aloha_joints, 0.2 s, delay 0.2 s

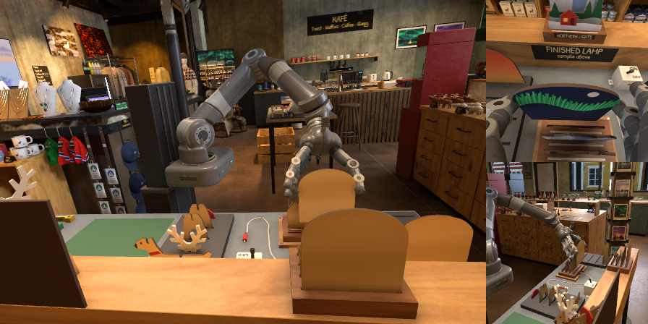R joints -52 51 -80 118 -1 32 147, 537 -278 169, 9 -76 -64, -99 -11 0, 133, tips 0 -80 177, 30 95 176, 0 76 179, -30 95 176. Torso joints 728. Base. Camera 504 -911 454, -26 91 -32, 97 25 -8
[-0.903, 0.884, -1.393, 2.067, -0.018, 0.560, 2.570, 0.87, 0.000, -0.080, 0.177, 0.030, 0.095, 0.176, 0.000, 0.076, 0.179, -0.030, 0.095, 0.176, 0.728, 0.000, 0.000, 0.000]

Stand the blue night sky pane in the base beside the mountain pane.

[-0.936, 0.913, -1.377, 2.169, 0.034, 0.474, 2.610, 0.77, 0.000, -0.046, 0.179, 0.030, 0.095, 0.176, 0.000, 0.023, 0.177, -0.030, 0.095, 0.176, 0.728, 0.000, 0.000, 0.000]
